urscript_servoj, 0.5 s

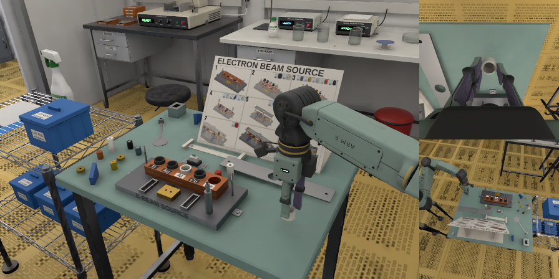R joints -103 103 74 122 71 96 -22, 527 243 69, 0 0 -100, 0 100 0, 30. Torso joints 617. Base. Camera 321 849 595, 49 -72 -49, -84 -54 -5
servoj([-1.7903, 1.7988, 1.2975, 2.1319, 1.2336, 1.6703, -0.3886])
rq_move(191)
set_torso([0.617])
set_base([0.000, 0.000, 0.0000])

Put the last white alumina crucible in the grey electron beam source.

servoj([-1.5233, 1.9117, 1.2936, 1.8190, 1.1672, 1.7389, -0.3756])
rq_move(209)
